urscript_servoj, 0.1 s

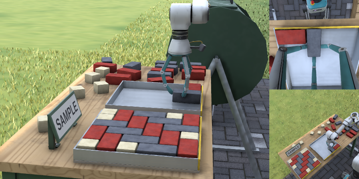R joints 101 37 -114 121 88 -70 31, 484 -91 46, -4 1 -100, 62 79 -2, 50, tips 0 -33 199, 29 16 199, -24 14 198. Torso joints 342. Base. Camera 602 1532 518, 3 -96 -28, -100 -4 2
servoj([1.7586, 0.6464, -1.9938, 2.1181, 1.5281, -1.2234, 0.5429])
rq_move(183)
set_thumb([0.000, -0.033, 0.199])
set_index([0.029, 0.016, 0.199])
set_middle([-0.024, 0.014, 0.198])
set_torso([0.342])
set_base([0.000, 0.000, 0.0000])

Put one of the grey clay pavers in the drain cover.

servoj([1.7545, 0.6464, -1.9942, 2.1151, 1.5276, -1.2219, 0.5398])
rq_move(202)
set_thumb([0.000, -0.030, 0.198])
set_index([0.025, 0.012, 0.198])
set_middle([-0.022, 0.013, 0.198])
